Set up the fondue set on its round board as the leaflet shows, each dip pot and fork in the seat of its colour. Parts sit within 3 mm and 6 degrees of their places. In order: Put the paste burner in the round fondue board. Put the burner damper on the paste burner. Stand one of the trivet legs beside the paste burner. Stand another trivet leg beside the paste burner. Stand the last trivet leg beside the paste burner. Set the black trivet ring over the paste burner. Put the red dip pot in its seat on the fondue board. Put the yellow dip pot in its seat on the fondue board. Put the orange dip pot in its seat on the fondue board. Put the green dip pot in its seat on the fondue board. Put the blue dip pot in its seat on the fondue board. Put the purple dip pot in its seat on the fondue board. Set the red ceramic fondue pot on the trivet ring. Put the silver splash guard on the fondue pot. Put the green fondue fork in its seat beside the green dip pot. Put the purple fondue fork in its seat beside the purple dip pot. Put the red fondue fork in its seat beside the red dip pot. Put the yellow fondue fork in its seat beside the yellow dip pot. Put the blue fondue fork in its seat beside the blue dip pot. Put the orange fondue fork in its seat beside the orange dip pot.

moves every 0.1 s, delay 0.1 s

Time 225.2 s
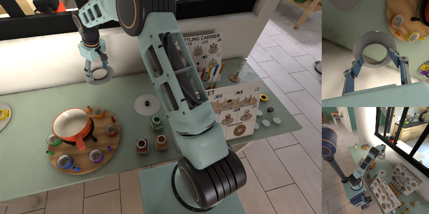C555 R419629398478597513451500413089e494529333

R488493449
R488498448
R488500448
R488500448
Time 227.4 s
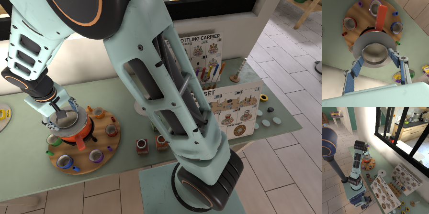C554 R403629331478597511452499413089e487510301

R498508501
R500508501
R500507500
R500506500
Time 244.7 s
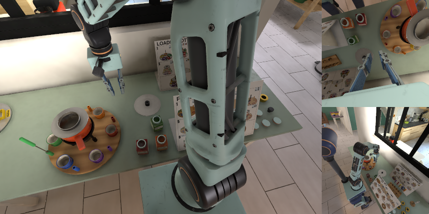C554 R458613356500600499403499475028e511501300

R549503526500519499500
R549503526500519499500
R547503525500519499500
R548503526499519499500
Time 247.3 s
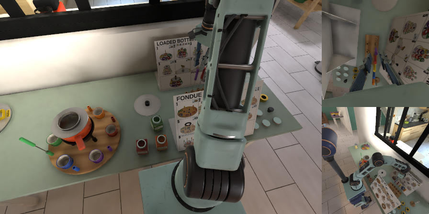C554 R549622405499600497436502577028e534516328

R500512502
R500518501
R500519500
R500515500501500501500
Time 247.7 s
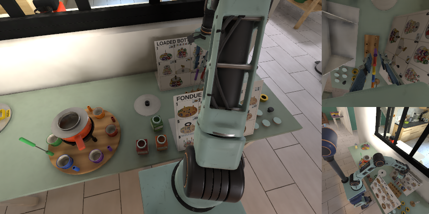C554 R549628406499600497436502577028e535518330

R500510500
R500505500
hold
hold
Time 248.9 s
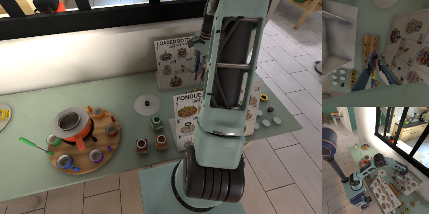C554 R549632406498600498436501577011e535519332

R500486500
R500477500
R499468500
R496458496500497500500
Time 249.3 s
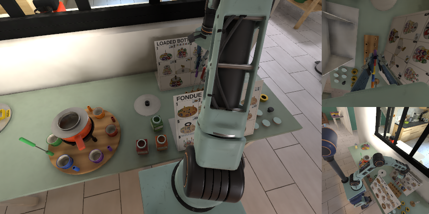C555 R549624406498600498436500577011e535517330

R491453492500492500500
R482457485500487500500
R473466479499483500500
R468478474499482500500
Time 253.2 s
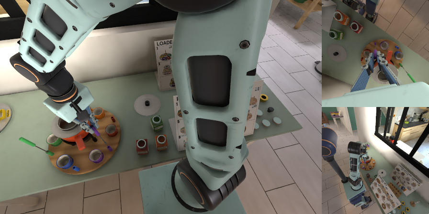C554 R439617314499600499451499413011e509499290

R502506497
R502507498
R501507500
R500506500
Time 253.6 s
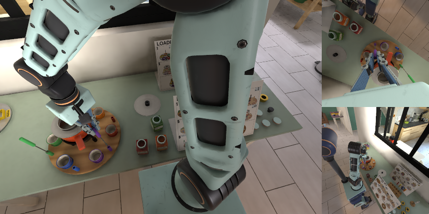C554 R440619314499600499451499413011e509499290

R500506500
hold
hold
R500500500
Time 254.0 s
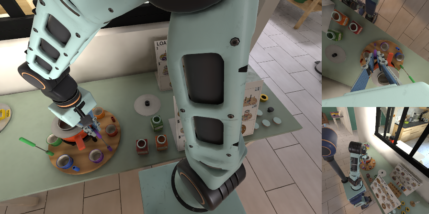C554 R440621314499600499451499413011e508499291

hold
R500501500
R500506500
R500512500
R500516501499500500500
R500518501e493506514
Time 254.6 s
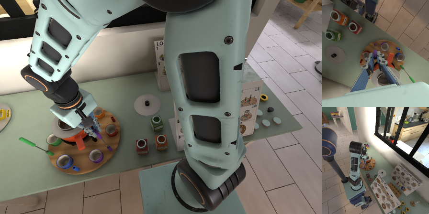C554 R440625314499600499451499413011e506501294

R500515500
R500510500
R500504500
hold
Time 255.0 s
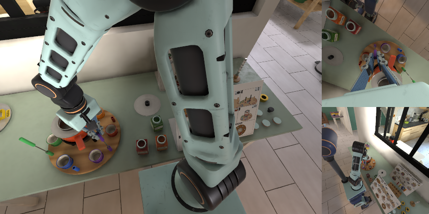C554 R440630314499600498451498413011e504502297

hold
R500503500500499500516
hold
R500501500500500500500
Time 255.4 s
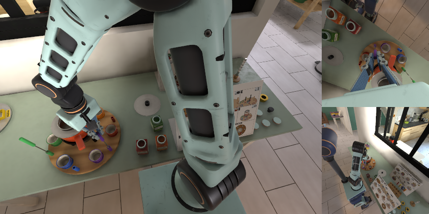C554 R440630314499600498451498413014e504502297

hold
hold
R499495500
R499490500
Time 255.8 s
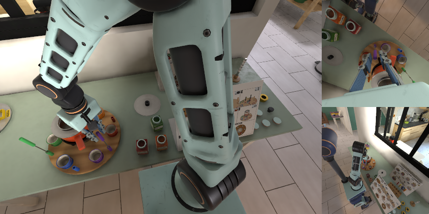C554 R440631314499600498451498413028e504502297

R500482499
R501475501
R508469506500503500500
R517466513500506500500
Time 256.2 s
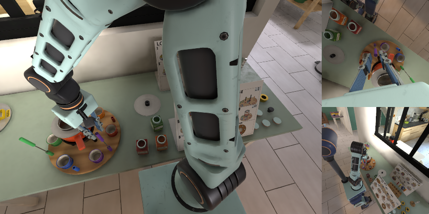C554 R440623314499600499451498413028e507500293

R527472521500511499500
R534481528500516499500
R537490531499518499500
R538495531500519499500
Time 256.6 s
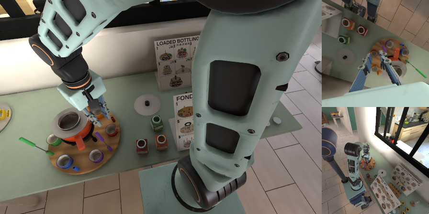C554 R450611323499600499438498422028e516496285

R538499530500519499500
R539501531500519499500
R538502530500519499500
R537503530500519499500
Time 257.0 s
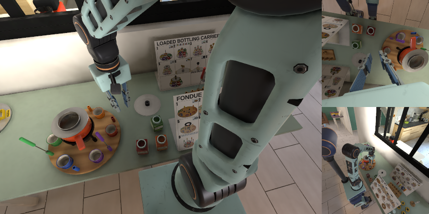C554 R467610336499600498419498442028e520496282

R537504530500519498500
R538504531501519498500
R538504530501519499500
R538503530500519499500
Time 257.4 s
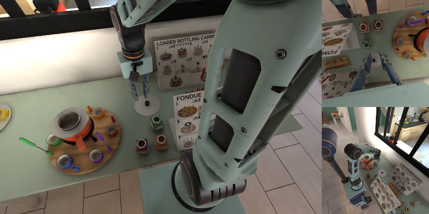C555 R483612349499600498405499468028e522496286

R538503531500519499500
R538504531500519499500
R538504530501518499500
R537504530501518499500
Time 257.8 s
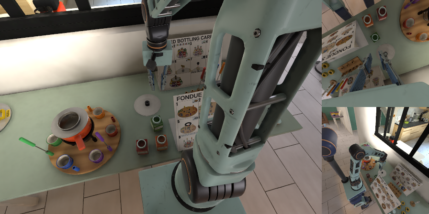C554 R500613363499600498400499496028e524498293

R537504530500519499500
R537504530500519499500
R537503531500519499500
R537503530500518499500
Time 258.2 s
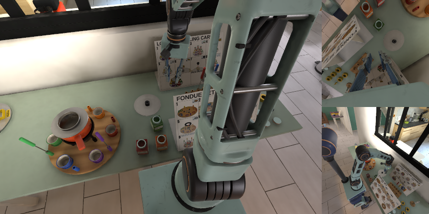C554 R516615376500600498403500524028e526500302

R538504530500518499500
R538504531501519499500
R538504531501519499500
R537505530500518499500
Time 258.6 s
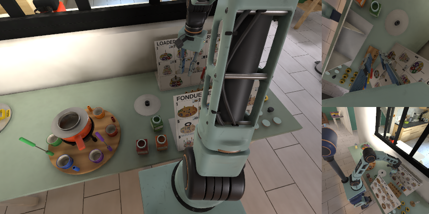C555 R532617389500600497414501550028e529506314

R538506530500518500500
R536506530501516500500
R533506527501512499500
R527507522500507499500
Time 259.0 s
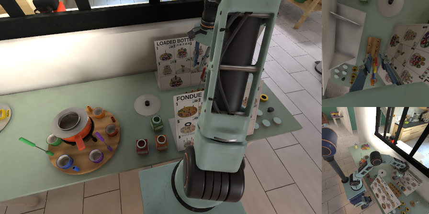C555 R549619402499600497430502571028e534514326

R519507515
R511506509501501500500
R504503504
R501501501
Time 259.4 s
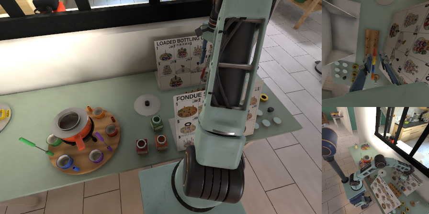C555 R557622409499600496435502576028e537520333

hold
R500500500
hold
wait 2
R502506499
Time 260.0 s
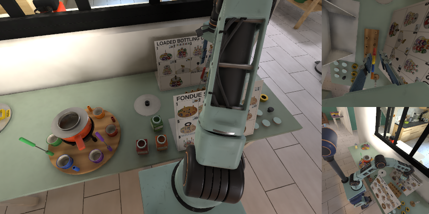C554 R558622410499600497435502576028e538520333

R503512498
R503517498e506503502
R502518499501500500500
R501516499
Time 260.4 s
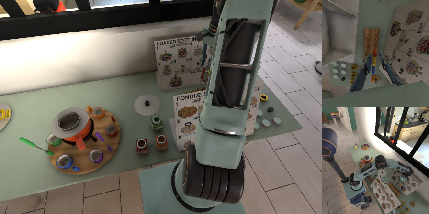C554 R559628409499600497435502576028e539521334

R499510500
R499505500
hold
hold
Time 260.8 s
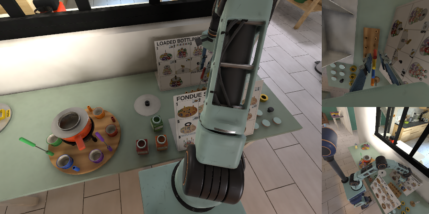C554 R559632409499600498435501576028e540522335

R500500500500500501472
hold
R500500500500500500500
hold
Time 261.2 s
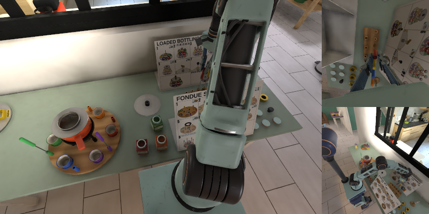C554 R559632409498600498435500576013e540522335

hold
hold
R501499500
R500493500
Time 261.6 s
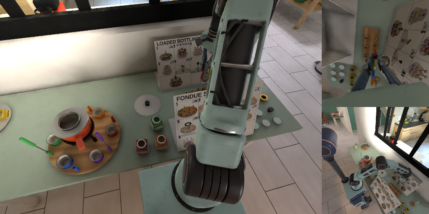C554 R559632409499600498435501576011e540522335

R500486500
R500476500
R499468500
R495459498500497500500
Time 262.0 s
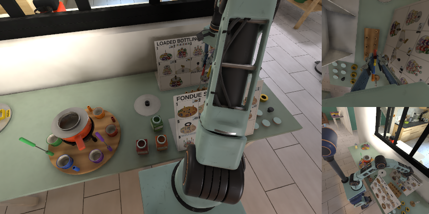C555 R559624409499600498435501576011e539520333

R489453496500493500500
R477457490500488500500
R467466485499484500500
R458477481499482500500
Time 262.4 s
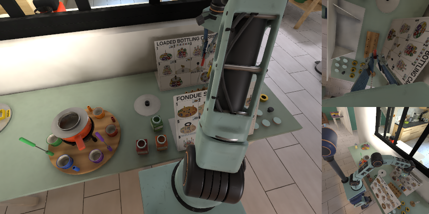C555 R552606406499600499426500567011e537513325

R453486480500482500500
R453495480500482500500
R452500479499482501500
R452504479499482501500
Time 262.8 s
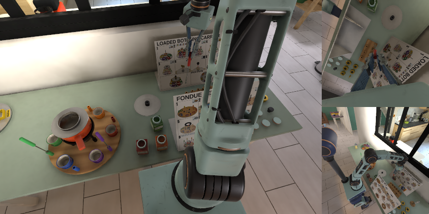C554 R532600397500600499410501544011e530506315

R450505479500482501500
R451506479500482501500
R453507479500482500500
R452507479500482500500
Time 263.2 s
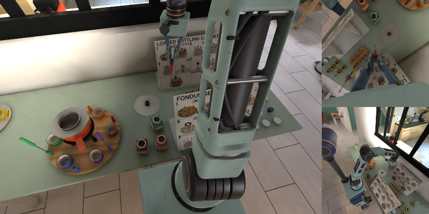C554 R510603388500600498402500518011e525503308

R452507478500482501500
R451507478500481501500
R451507479500482501500
R451507479500482501500
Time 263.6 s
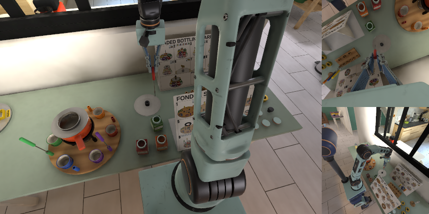C554 R489606378500600499401500490011e521501304

R451507479500482501500
R452507479500481501500
R451508479500481501500
R452508479500482501500
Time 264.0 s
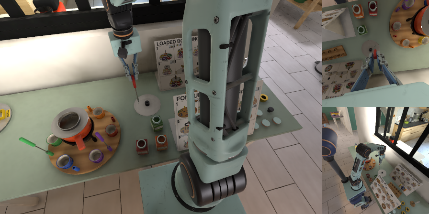C554 R468609369500600499407500463011e516502304

R452508479500482501500
R453508480500483501500
R455509481500485501500
R462509484500490501500
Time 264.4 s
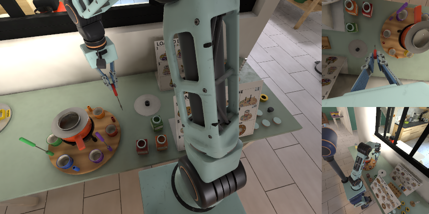C554 R448613360500600499420499440011e508505307

R470508487500495500500
R480508491500497501500
R488507494
R495503497
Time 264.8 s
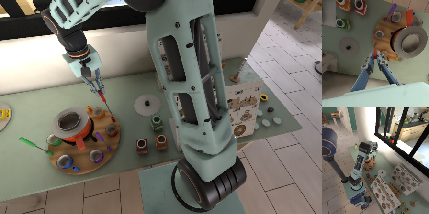C554 R436617355499600499425499434011e502508310

hold
hold
hold
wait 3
R501504501
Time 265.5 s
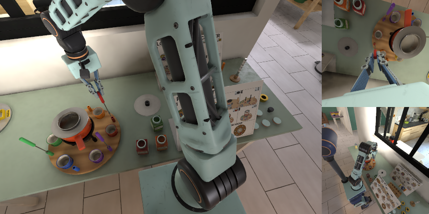C554 R435617354499600499425498434011e501508310

R502507501
R502509500
R501508500
R500507500
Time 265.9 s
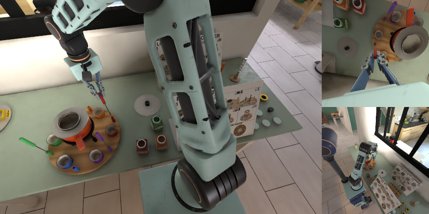C554 R436620355499600499425498434011e501509311

R500505500
R500503500
hold
hold
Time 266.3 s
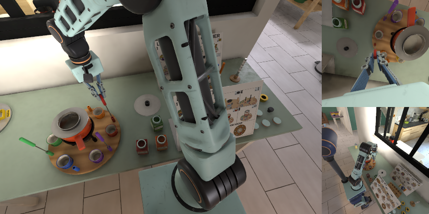C554 R436622355499600499425498434011e500509312

R500506500
R500512500e499504507
R501517500
R501518500
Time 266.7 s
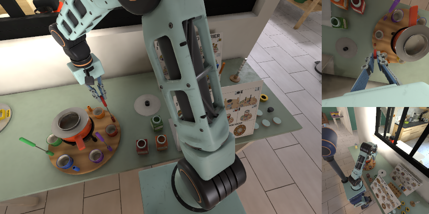C554 R436625355499600499425498434011e500510313

R500515499
R500510500
hold
hold
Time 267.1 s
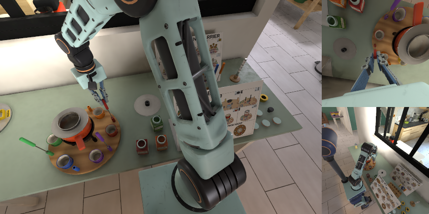C554 R436630355499600499425498434011e498512315

R500503500
R500503500500500500516
hold
hold
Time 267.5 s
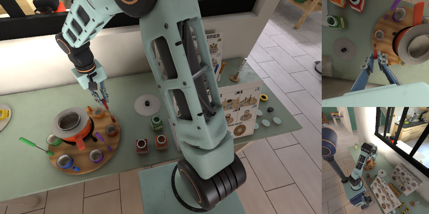C554 R436631355499600499425498434019e499512315

hold
hold
R500495500
R500490500
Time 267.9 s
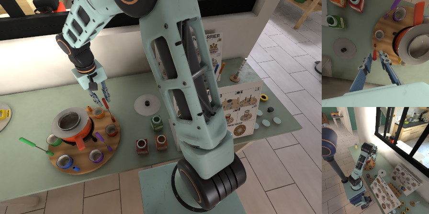C554 R436631355499600499425498434028e499512315

R500483500
R501476501
R508468504500503500500
R519466508501506500500
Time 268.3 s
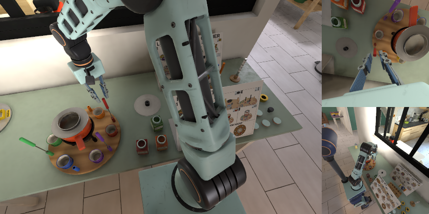C554 R436622355498600499425498434028e501510313

R532471514501511501500
R541481517501516501500
R544490520502518500500
R545495520502519500500
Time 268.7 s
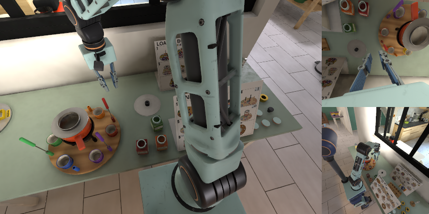C555 R451611361497600502414498449028e509504306

R545499519502519500500
R546501520502519500500
R546502520503519500500
R545503520503518499500
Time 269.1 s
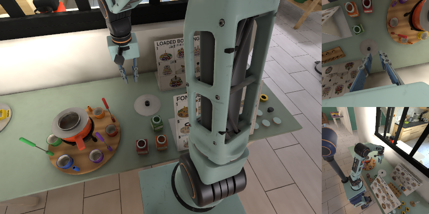C554 R471611370497600506403499476028e516501302

R544504520502518499500
R544504519502518499500
R546504519503519499500
R546504520503519499500
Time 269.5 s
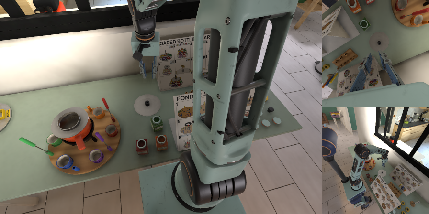C555 R490613379500600510400500503028e520500301

R545504520502518499500
R545504520502518498500
R545504519503519498500
R546504520503519498500
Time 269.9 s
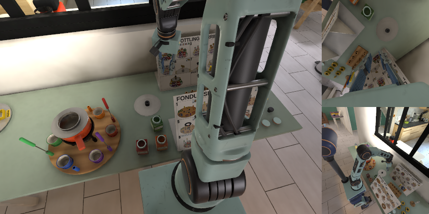C554 R510614387504599512405500531028e522501304

R545504520502518498500
R547504520502519498500
R545503520502519498500
R545503520502518497500
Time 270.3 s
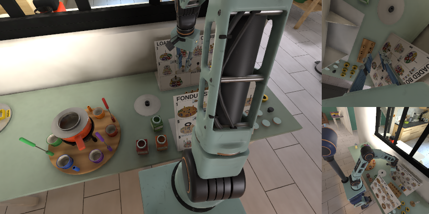C555 R530616396510599513417501556028e525504310

R546505520502518497500
R545505519502518498500
R546505519502518498500e510514521
R544506519502516497500e511515521
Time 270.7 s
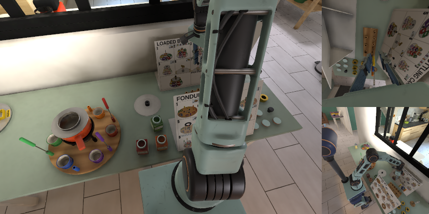C554 R550618405516598511436502577028e527508318

R539507517501512498500
R531507514501507499500
R521506509
R513506505
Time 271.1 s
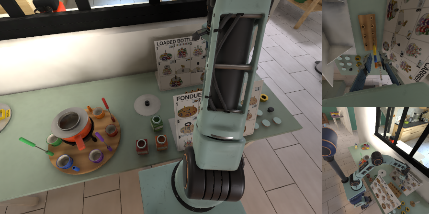C555 R566621412520598509449502586028e533516328

R506504503501500499500
hold
hold
hold
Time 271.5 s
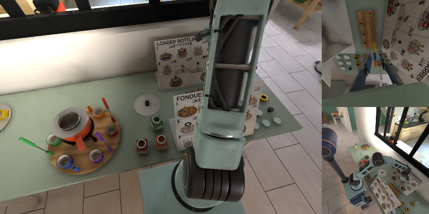C554 R568622413520597510449502586028e533516329

hold
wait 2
R499505498
R499511497
R500517498
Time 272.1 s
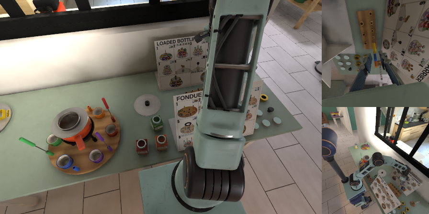C554 R568624412521597510449502586028e533516329

R500518500
R500515500
R500510500
R500505500
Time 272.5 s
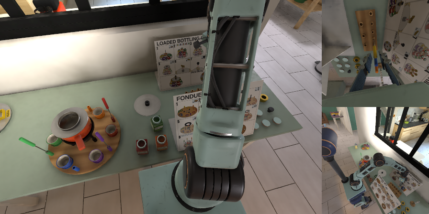C554 R568630412521597510449502586028e533518331

hold
hold
R500499500500500500472
R500500500
hold
